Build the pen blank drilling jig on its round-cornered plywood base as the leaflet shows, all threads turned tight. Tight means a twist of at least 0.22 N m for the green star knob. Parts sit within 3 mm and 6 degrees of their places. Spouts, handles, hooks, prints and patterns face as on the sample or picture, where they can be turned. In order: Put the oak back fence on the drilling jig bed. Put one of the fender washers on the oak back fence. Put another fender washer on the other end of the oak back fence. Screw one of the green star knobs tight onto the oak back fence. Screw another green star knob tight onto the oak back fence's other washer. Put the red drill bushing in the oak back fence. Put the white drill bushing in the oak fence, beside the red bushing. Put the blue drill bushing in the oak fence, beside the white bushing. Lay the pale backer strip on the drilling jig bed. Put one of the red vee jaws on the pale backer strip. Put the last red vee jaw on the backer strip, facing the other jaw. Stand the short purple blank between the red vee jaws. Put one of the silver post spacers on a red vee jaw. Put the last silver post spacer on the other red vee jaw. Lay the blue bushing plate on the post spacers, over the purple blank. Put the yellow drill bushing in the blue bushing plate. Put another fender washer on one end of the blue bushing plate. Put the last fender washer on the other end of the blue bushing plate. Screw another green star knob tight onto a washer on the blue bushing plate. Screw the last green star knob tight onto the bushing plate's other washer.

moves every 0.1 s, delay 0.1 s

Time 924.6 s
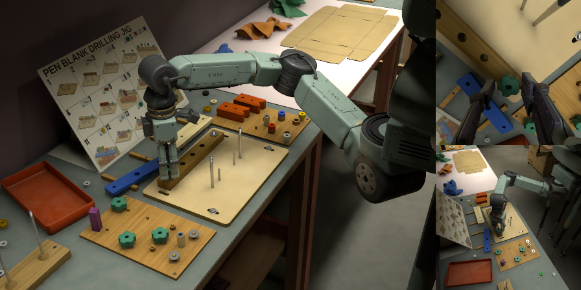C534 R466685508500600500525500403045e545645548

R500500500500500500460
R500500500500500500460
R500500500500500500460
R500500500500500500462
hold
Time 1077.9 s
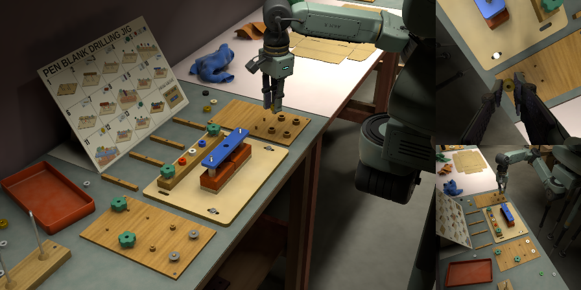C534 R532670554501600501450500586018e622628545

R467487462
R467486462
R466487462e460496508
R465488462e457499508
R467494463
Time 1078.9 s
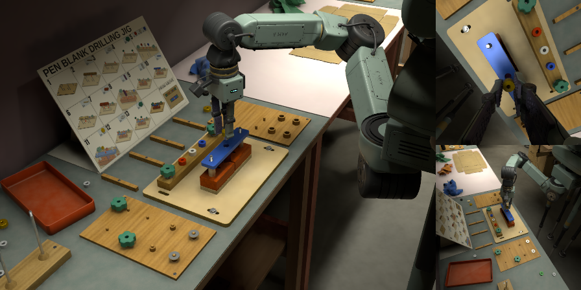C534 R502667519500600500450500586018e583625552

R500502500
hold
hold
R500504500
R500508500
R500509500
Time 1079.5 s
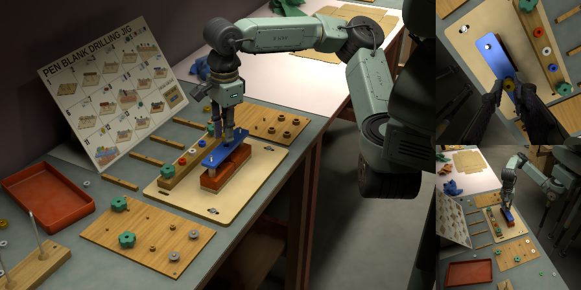C534 R502669519500600500450500586018e583627553

R500507500
R500507500
R500507500
R500505500
hold
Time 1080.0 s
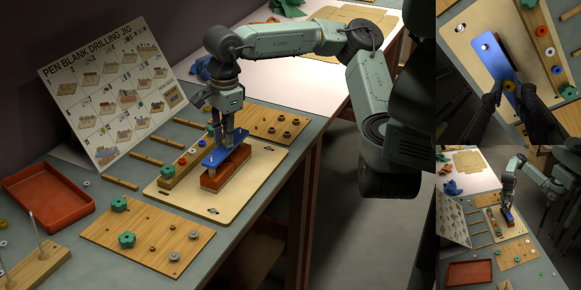C534 R502673519500600500450500586018e583629554

hold
R500500500500500500517
hold
hold
hold
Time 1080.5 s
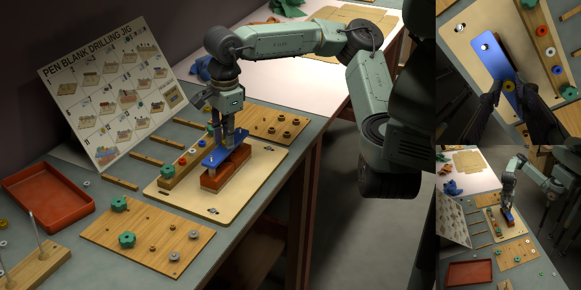C534 R502674519500600500450500586026e584629554

hold
hold
R500499500
R499491499
R498482494
R494481480500498500500
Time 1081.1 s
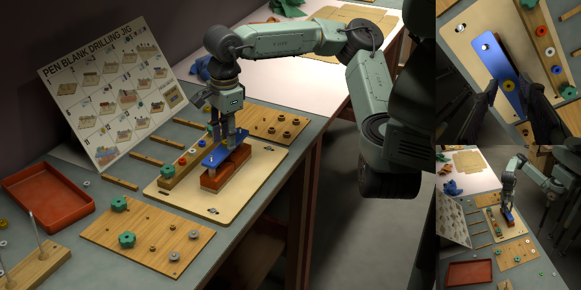C534 R502672518500600500450500586035e583628553

R489485466500497500500
R485492456500496500500e466494493
R484499453500496500500e459503495
R484503452500496500500e458501492
R485504453500496500500e461497488
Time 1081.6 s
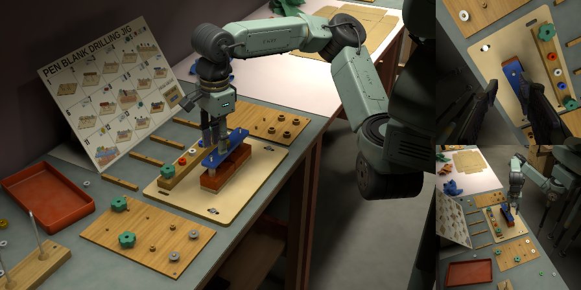C534 R496666500500600500445500583035e569624550

R485504452499496500500e456506488
R485505453499496500500e455507485
R484509454500496500500
R485513455500496501500
R489522463499497501500e464518487
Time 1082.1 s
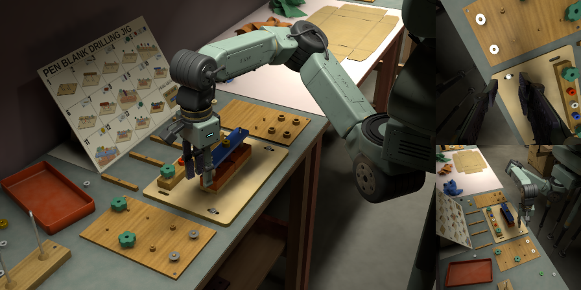C534 R488669474501600501439500579035e546624541

R491530472499497500500e468527492
R494531484e481521497
R498523493
R500512498
hold
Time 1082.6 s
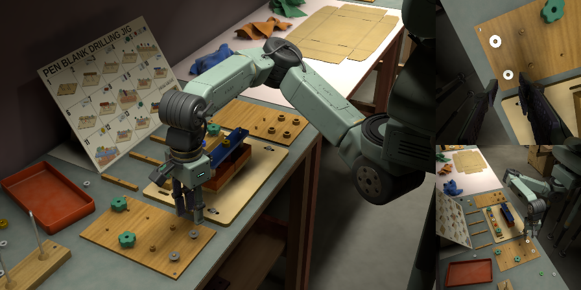C534 R484682461501600500436500577035e533632536

hold
hold
R501507500
R501515500
R500520500
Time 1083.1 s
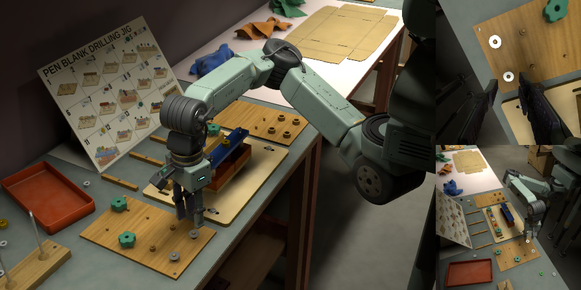C534 R484684461500600500436500577035e533633537

R500520500
R500516500
R500511500
R500505500500500501500
hold
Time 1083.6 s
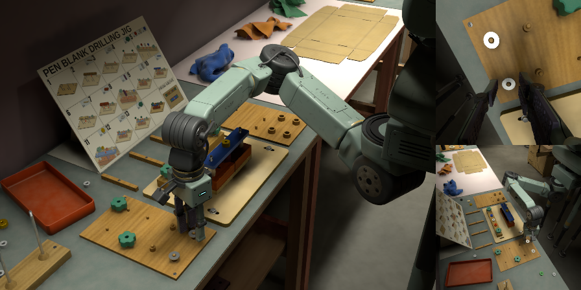C534 R484693461500600500436500577035e532637538

hold
hold
R500500500500500500465
hold
hold
hold
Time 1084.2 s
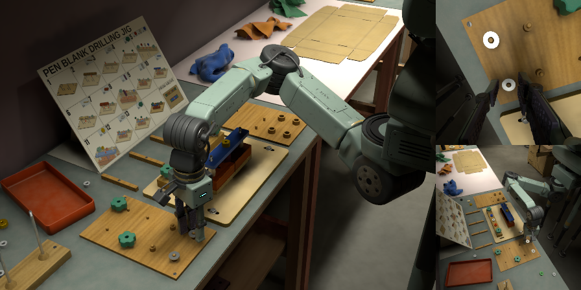C534 R484694461500600500436500577029e532637538

hold
hold
hold
hold
R500495500
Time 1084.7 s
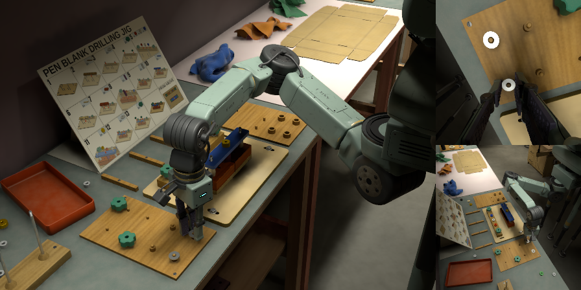C534 R484694461500600500436500577021e532637538

R500485500
R500473502
R501463504
R505458511
R508459521
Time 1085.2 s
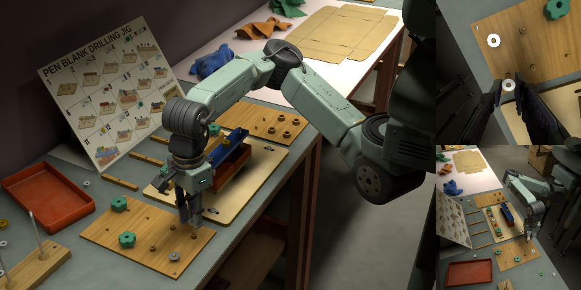C534 R484683462499600500436500577021e534633537

R512468532
R515478541
R517488545
R519493549
R519496549
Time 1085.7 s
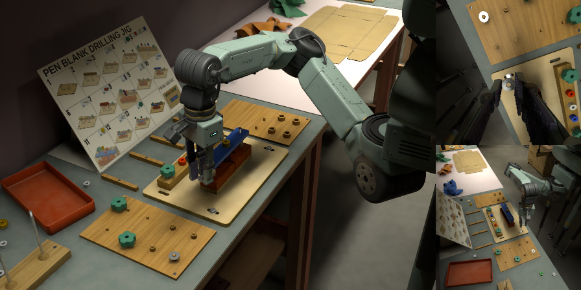C534 R491668480499600500436500577021e549630546

R519497549e544502515
R518497548e544500512
R518497548e545497508
R518497548e544495504
R518497548e540501504
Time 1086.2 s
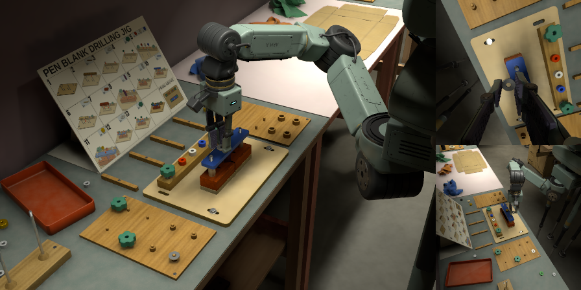C534 R501666506499600500436500576021e573632554

R518498547e537499501
R517501546e536496498
R514505536e526501499
R509510524e515507501
R504510513
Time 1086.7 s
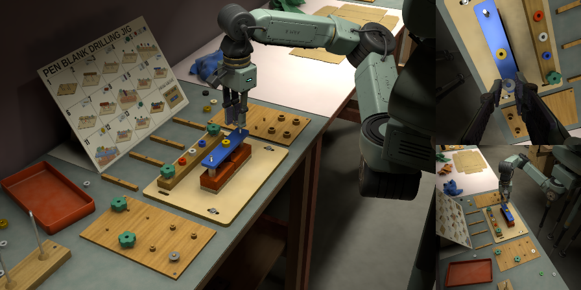C534 R510666530500600500436500577021e592632555

R501505504
R500501500
hold
hold
R500504500
R500508500
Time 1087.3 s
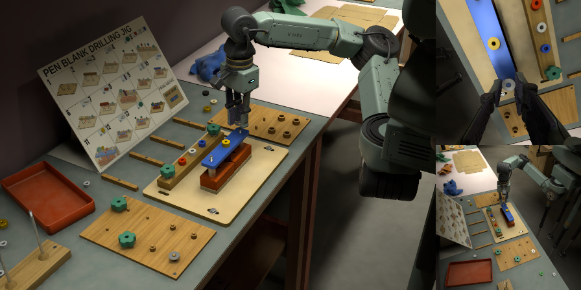C534 R511668534500600500436500577021e594634555

R500510500
R500508500
R500507500
R500507500
R500505500
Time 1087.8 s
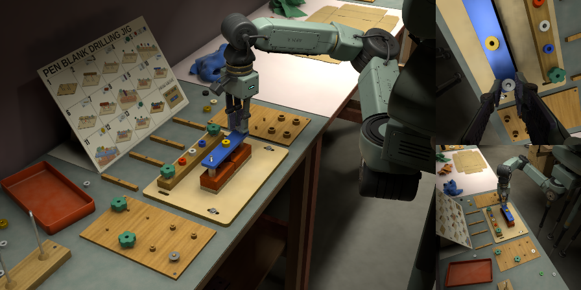C534 R511673534500600500436500577021e595636556

hold
hold
R500500500500500500514
hold
hold
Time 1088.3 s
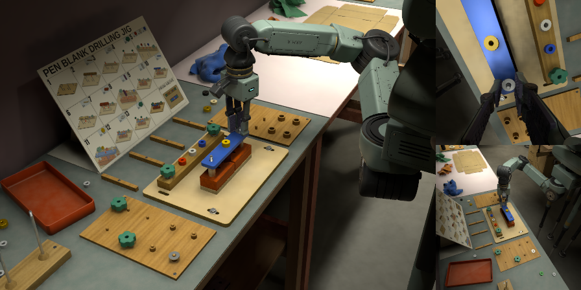C534 R511674534500600500436500577022e595637556

hold
R500499500
R499489497
R496479491
R490479475
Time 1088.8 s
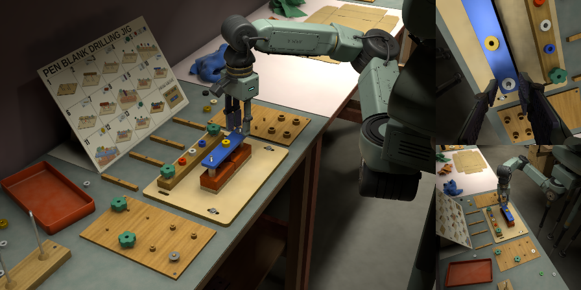C534 R511672534500600500436500577035e595636556

R483485460
R479493451
R479499449
R478502448
R478503448
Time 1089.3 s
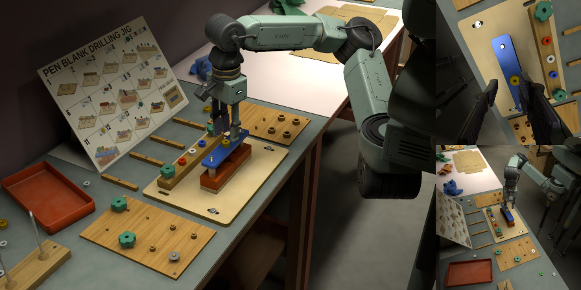C534 R502665513500600501436500577035e580626552

R478503448e452500491
R478503448e450503489
R478504448e449504485
R479503448e449505481
R478503448e452501475
